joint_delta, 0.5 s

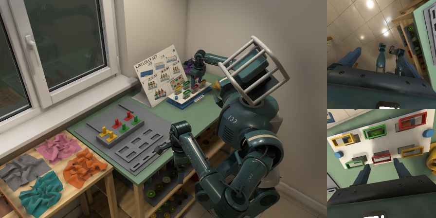R joints 97 129 -92 102 -94 92 20, 141 -641 121, 4 -3 -100, -73 -69 -1, 66. L joints 105 54 -81 120 108 -103 69, 363 206 249, 0 0 -100, 0 -100 0, 110. Torso joints 375. Base. Camera 485 976 1136, -6 -80 -60, -100 7 0

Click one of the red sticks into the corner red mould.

R513608514631462447521500 L501500500500501500500500 B500500500
